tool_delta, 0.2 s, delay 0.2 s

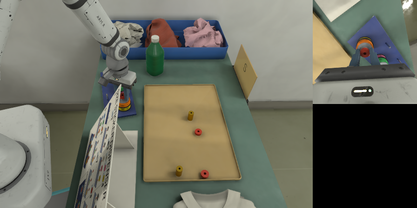R -125 645 615, 0 100 0, -92 0 39, 26. Base. Camera 720, 1 75 66, 100 -1 0

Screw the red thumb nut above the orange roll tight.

R500500500500500503515 B500500500
